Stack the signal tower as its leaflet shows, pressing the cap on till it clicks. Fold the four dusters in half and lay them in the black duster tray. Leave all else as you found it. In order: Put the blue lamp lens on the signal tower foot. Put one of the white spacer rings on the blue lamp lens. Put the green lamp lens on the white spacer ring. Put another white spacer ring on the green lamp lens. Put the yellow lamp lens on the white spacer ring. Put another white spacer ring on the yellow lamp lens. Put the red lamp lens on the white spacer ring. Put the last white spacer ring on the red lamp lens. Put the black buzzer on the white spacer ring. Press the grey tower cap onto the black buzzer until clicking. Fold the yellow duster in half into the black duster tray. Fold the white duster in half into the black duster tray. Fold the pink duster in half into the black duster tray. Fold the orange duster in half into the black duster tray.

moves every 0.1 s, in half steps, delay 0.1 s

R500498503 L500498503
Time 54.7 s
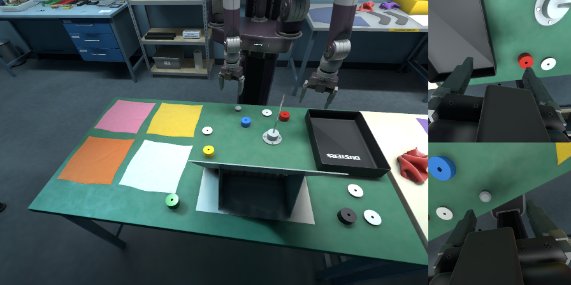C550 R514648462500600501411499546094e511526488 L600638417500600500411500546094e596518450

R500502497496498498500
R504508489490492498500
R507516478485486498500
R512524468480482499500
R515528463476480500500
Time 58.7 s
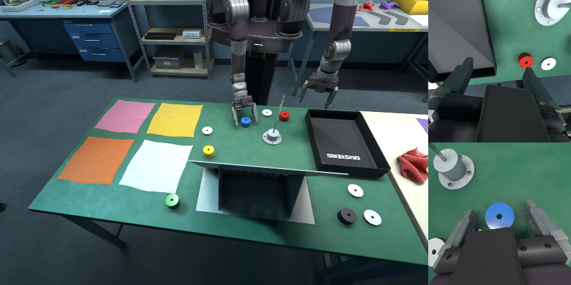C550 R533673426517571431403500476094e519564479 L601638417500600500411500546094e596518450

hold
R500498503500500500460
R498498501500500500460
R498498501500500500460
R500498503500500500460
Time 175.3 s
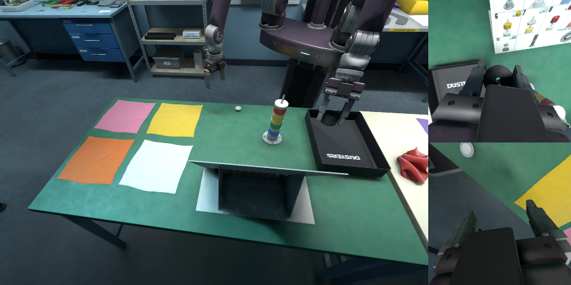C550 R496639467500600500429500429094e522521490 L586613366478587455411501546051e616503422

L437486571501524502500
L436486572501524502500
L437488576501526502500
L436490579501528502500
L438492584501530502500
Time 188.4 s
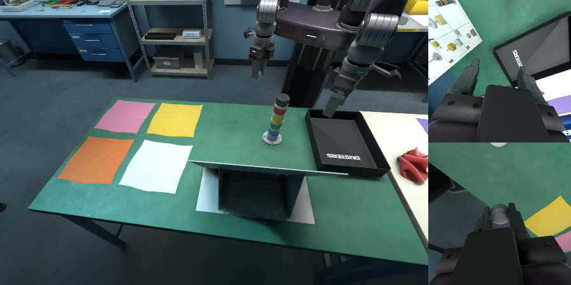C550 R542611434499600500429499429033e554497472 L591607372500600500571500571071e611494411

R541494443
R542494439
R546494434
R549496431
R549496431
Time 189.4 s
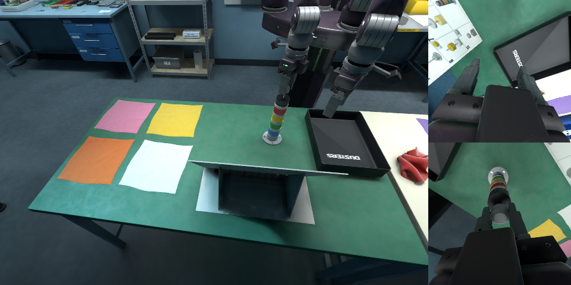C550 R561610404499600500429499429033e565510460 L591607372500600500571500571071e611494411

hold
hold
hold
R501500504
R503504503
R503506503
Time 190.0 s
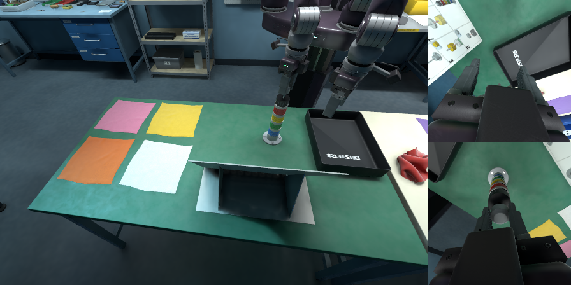C550 R562610405500600499429499429033e565510460 L591607372500600500571500571071e611494411

R500508503
R500508503
R500508503
R501508504
R501508504
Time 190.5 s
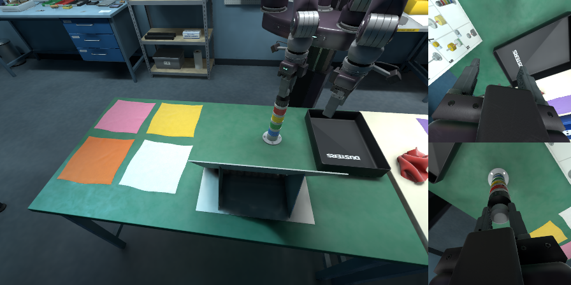C550 R562613404500600500429499429033e565512459 L591607372500600500571500571071e611494411

R500506503
R500504503
R500504503
R500506503
R500504503
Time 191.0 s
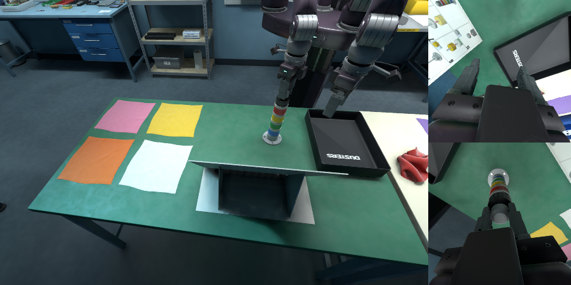C550 R562615404500600499429499429033e565513459 L591607372500600500571500571071e611494411

R500502503
hold
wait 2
R498500504
R498502504
R500504503
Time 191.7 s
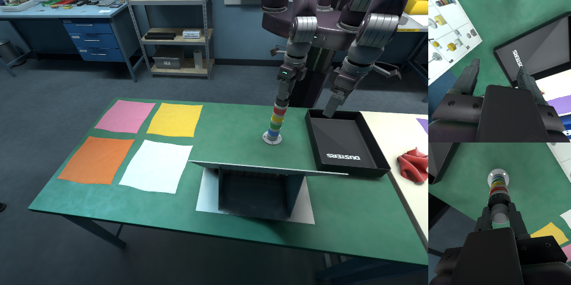C550 R562616404500600499429499429033e565514458 L591607372500600500571500571071e611494411

R500504503
R500506503 L500498503
R498508504
R498510504
R498512504
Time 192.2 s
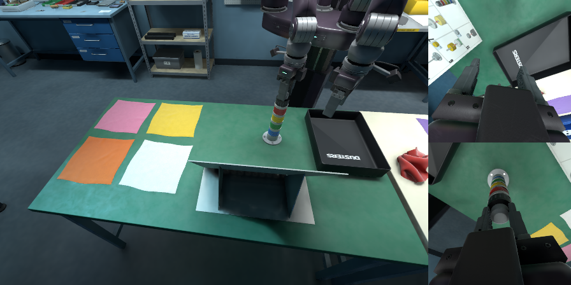C550 R562616404500600499429499429033e565514458 L591607372500600500571500571071e611494411

hold
R498510504
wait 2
R498512504
R498514504
R498518504
R498520504
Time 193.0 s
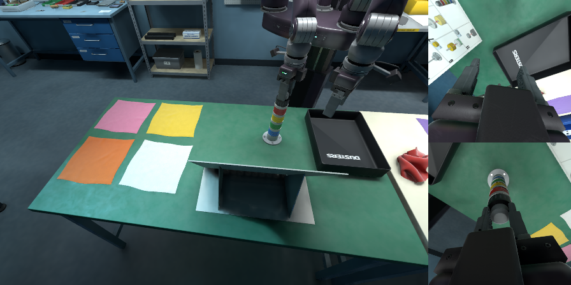C550 R562617404499600499429499429033e565515458 L591607372500600500571500571071e611494411

R498522504
R498524504
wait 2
R498518504
R498512504
R498508504
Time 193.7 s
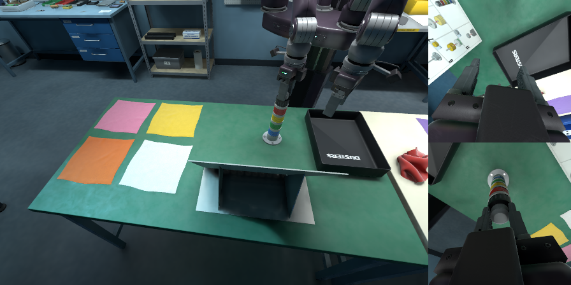C550 R562617404500600499429499429033e565515458 L591607372500600500571500571071e611494411

R498502504
R498500504
R498496504
R498494504
R498492504
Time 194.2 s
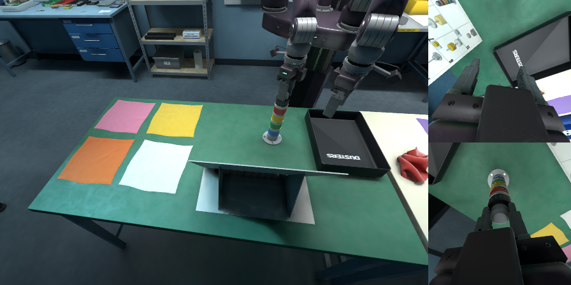C550 R562617404500600499429499429033e565514458 L591607372500600500571500571071e611494411

hold
hold
R498494504
R498498504500500500517
hold
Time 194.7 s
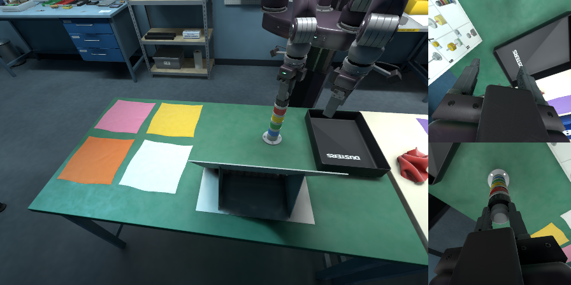C550 R562617404500600499429499429035e565514458 L591607372500600500571500571071e611494411

hold
hold
R501496502
R501480504
R501462504 L500498506500502500497
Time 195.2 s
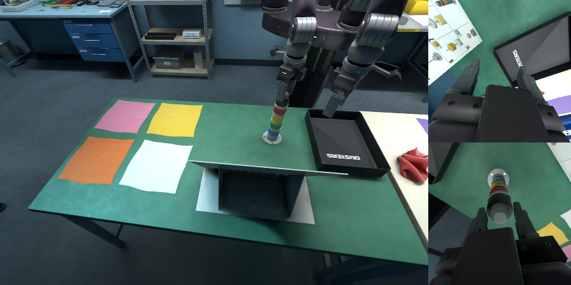C550 R562615404500600500429500429050e565513459 L591607372500600500571500571071e611494411

R500448503 L493496517
R500448506 L484496530
R498466507 L474496544
R497486508 L469498553500500500495
R492496512 L468498557
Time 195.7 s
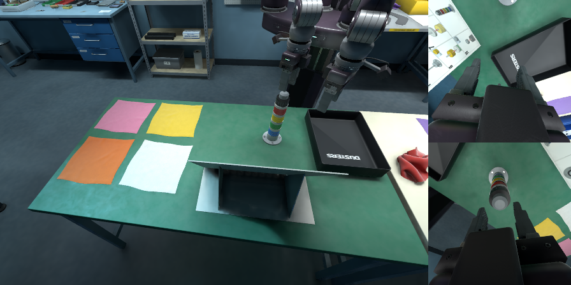C550 R562605405500600499429499429050e565507462 L587607379500600500571500570063e609493414

R489498518 L468498557
R485498526 L468496557
R482498531 L468496557500500500495
R479498537 L468496560
R475500541 L468496560
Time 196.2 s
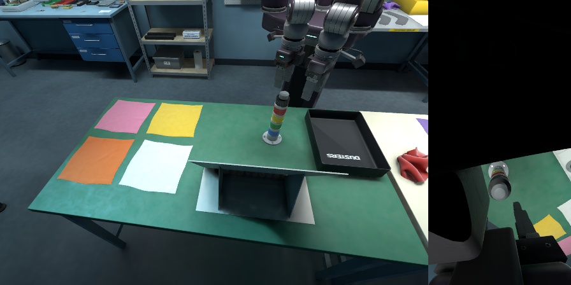C550 R558605411500600499429499429050e563504464 L578606394501600499571500570058e603490422

R469498546 L468496557
R467498550 L468498557501500502495
R462498557 L466498559
R459498562 L466496559
R457498567 L468496557
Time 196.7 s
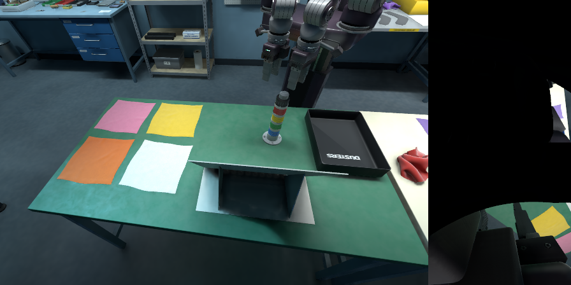C550 R549605424500600499429499429050e558498471 L569606409500600499571500570053e598488431

R454498572 L469498556500500500497
R449500576501502502500 L476498545
R448500580 L482498531503500500500
R445498583 L490498516
R445498586
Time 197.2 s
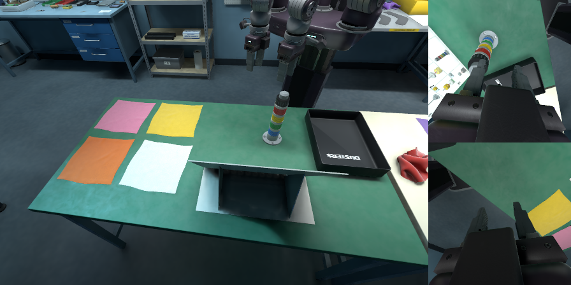C550 R535605444500600499429499430050e551491480 L563606420501600500571500570050e594488438

R454500569
R468500549
R484498527
hold
hold
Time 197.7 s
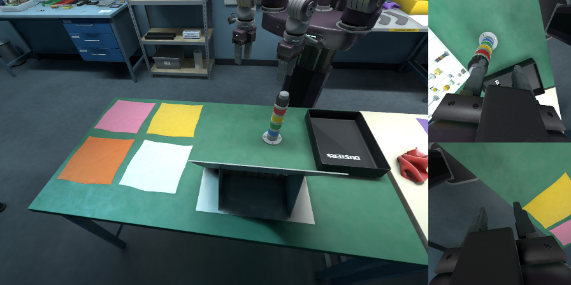C550 R526605457500600499429499430050e545488489 L562605420501600500571500570050e594488438

hold
hold
hold
B501497502
B503491505
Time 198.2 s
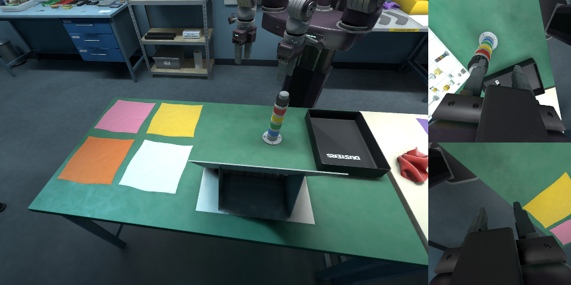C550 R526605457500600499429500430050e545488489 L563606420500600500571500570050e594488438

B504484509
B506478514
B508471518
B510465521
B512460524
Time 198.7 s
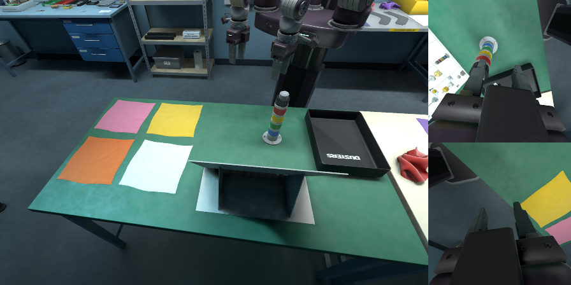C550 R518605458500600500432499426050e537488491 L557606424500600500568500574050e588488442

B514455527
B516450531
B517445534
B518442535
B519438537
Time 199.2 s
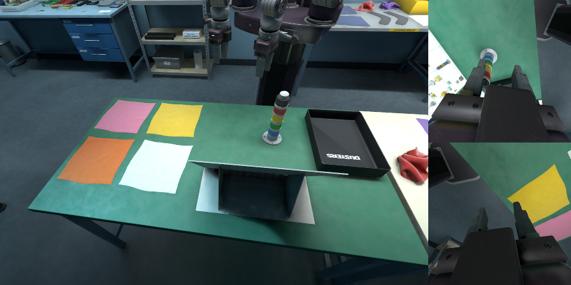C550 R499605460500600500441499419050e515488494 L541606430500600500559500581050e571488452

B520436539
B521433541
B521432542
B522431542
B522431542
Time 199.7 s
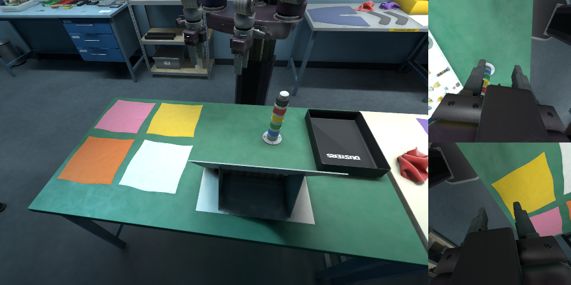C550 R471605460500600499455499410050e478488496 L517605437500600500545500590050e541488464

B522431542
B521432542
B521434541
B520436539
B519438537
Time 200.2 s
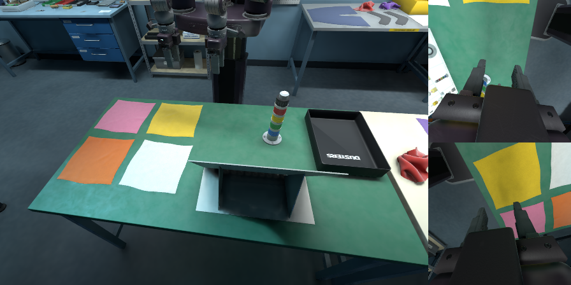C550 R447605455500600499469499405050e452488493 L496605440500600500531500595050e519488469

B518441536
B517446533
B515451530
B513455528
B512460525
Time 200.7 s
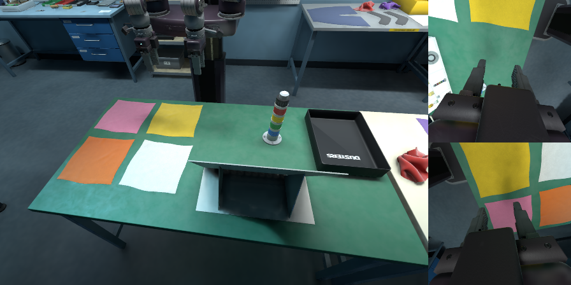C550 R426605449500600499481500402050e427488486 L477606439501600500519499598050e496488471

B510466521
B508472517
B506478513
B505485509
B503492505
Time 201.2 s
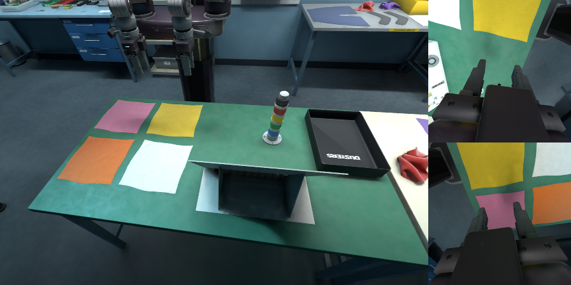C550 R416605444500600499488500401050e412488481 L467605438500600500512499599050e482488471

hold
hold
hold
hold
hold
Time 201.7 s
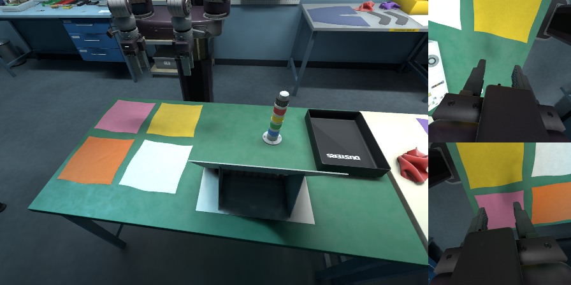C550 R416605444500600499488499401050e411488480 L467605438500600500512500599050e481488471

R497520503 L497520503
R497546505 L497546505
R498570507500502500500 L495568504500502500500
R498584507 L495584504
R496590511 L495590507
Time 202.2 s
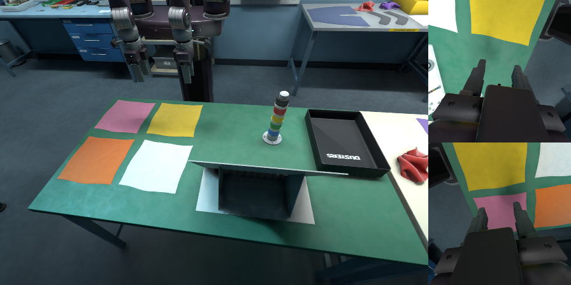C550 R415617444500600500487500401050e411494474 L466617438500600501513499599050e478494465

R496592511500502500500 L495590507498502501500
R496592511 L494592508
R496592511497502500500 L492592507497502500500
R495592510 L492592507
R495592510497502500500e501584459 L494592505498502501500
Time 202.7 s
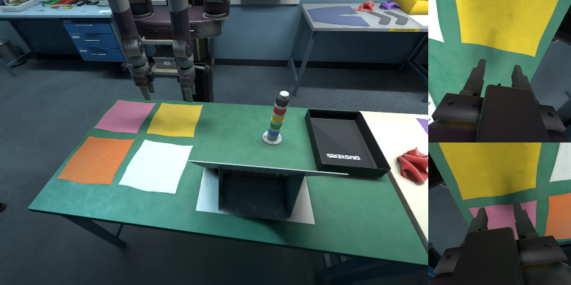C550 R414643447500600500486500401050e413514461 L465643440501600501514499599050e471514453

R497592508e501588459 L494592505
R497588508499502498500 L495588507498502501500
R497570508 L497570505
R498546507 L495546504
R500524506 L498522504
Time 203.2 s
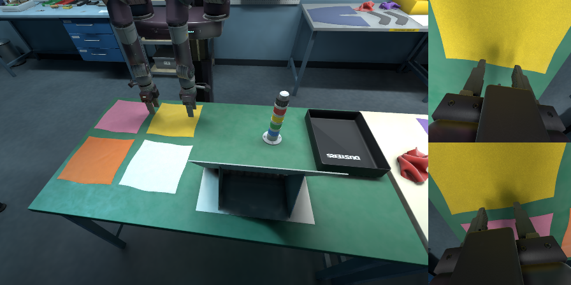C550 R413666448501600500484500401050e413539452 L463666441500600501515499599050e467539447

hold
hold
hold
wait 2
R501498502
R503498500
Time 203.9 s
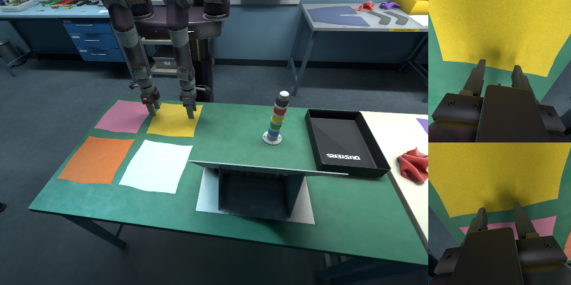C550 R413667448501600499484500401050e413540452 L463667441500600500515499599050e467540447

L501500502
hold
hold
hold
R498510504 L503510503
R498524504 L504522502
